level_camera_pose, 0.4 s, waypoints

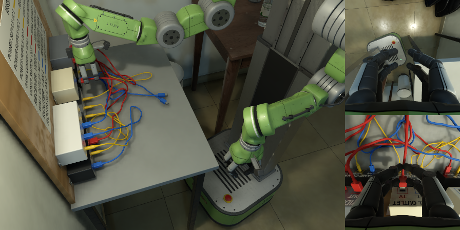R -297 694 737, -1 100 -1, 35 -1 -94, 0, tips 18 -5 147, 18 8 147, -18 15 145, -18 -14 145. L 218 791 417, -1 100 0, -98 0 -20, 20, tips 18 18 147, 18 -18 147, -18 -18 147, -18 18 147. Base. Camera 841, 0 78 63, 100 0 0
R426673434499600499535499406000t500500500i500500500m500500500r500500500 L555698354499600500402500480020t500500500i500500500m500500500r500500500 B500500500

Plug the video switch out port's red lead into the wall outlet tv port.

R423673433498600498535499406000t500543463i500446445m500447454r500551455 L555698354500600500402500480020t500499500i500499501r500501500
